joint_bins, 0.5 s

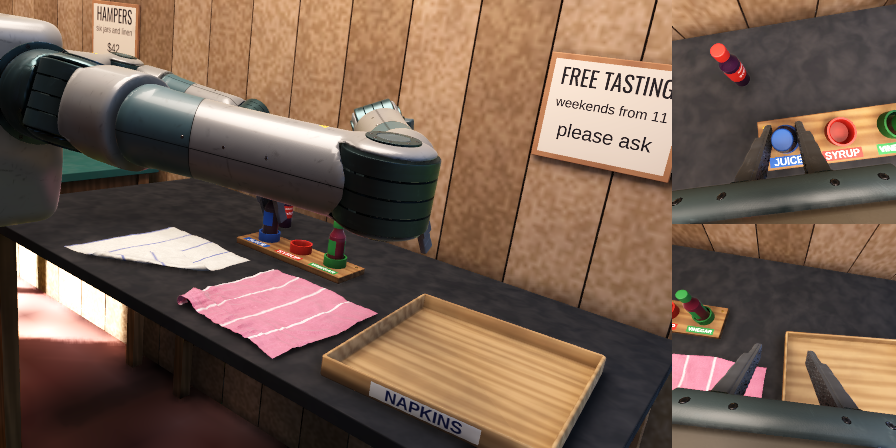R joints 73 82 -71 123 -115 67 -134, 590 -464 169, 57 0 -82, 0 -100 -1, 72. L joints 87 12 -97 88 -117 77 -99, 720 -25 78, 42 0 -91, 0 -100 0, 36. Torso joints 667. Base. Camera -372 -988 501, 78 56 -28, 60 -79 12

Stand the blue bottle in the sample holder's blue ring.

128 128 128 128 128 128 128 143 127 128 127 127 127 127 128 55 128 128 128 128
